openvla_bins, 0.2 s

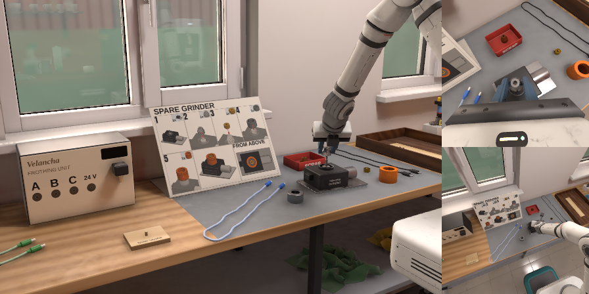R 344 8 1436, 4 58 82, 100 0 -5, 31. Base. Camera 525, -2 -96 -27

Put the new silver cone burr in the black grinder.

128 131 129 128 128 128 46 128 128 128
